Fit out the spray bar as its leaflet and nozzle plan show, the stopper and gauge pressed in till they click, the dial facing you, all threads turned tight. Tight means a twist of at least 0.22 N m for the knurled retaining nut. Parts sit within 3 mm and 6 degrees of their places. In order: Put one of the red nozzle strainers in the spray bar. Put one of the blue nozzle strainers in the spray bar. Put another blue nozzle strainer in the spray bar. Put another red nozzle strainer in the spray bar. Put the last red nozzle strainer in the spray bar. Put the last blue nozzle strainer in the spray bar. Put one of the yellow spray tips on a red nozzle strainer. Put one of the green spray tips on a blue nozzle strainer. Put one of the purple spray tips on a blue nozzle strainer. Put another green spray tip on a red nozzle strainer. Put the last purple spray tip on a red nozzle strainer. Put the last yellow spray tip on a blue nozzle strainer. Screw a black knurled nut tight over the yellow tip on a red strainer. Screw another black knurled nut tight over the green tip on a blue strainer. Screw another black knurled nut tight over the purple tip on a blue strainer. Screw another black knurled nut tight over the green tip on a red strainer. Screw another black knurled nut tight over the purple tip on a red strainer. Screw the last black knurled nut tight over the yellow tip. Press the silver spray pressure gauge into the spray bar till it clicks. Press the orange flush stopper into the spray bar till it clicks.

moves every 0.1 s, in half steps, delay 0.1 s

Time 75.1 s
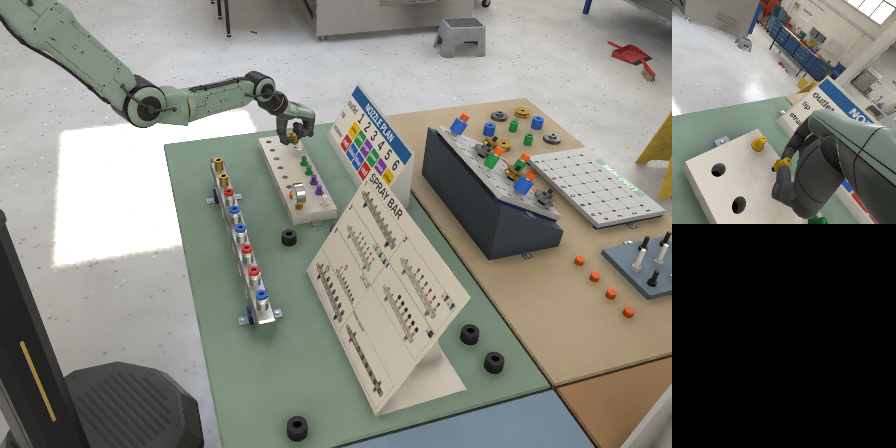C537 R476726649505600504575494565001t522540628i525567630m508553577r486550569e392656565

R468464422500488500500
R464470414499484502500
R465474412499484502500
R465476412499484502500
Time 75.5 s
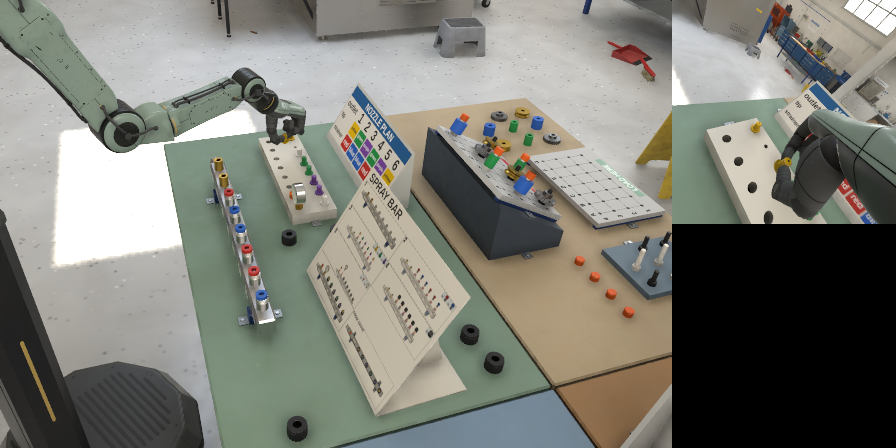C537 R470717633505600505569493572001t522540628i525567630m508554575r486552567e382665551

R464476409499484502500
R462476408499484502500
R462476408497484501500
R464476409497484501500
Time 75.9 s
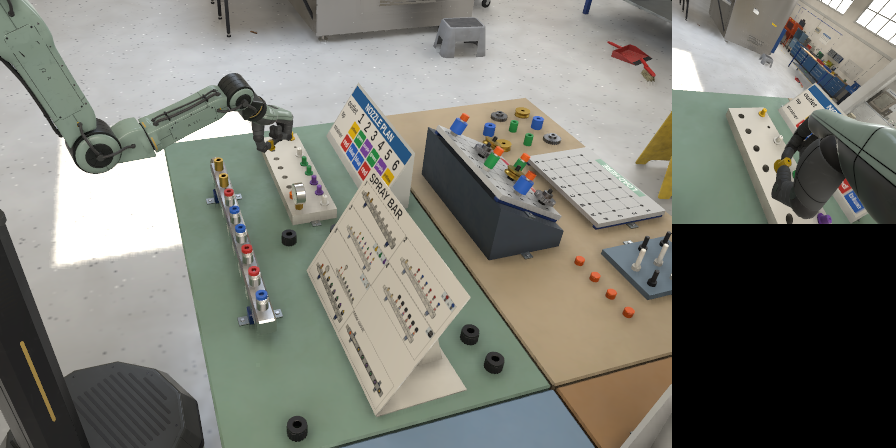C537 R462711613505600506560492580001t522540628i525567630m508554575r486552567e372670539

R463478411498486504500
R463480411498486504500
R464480409499484502500
R463480407497484501500
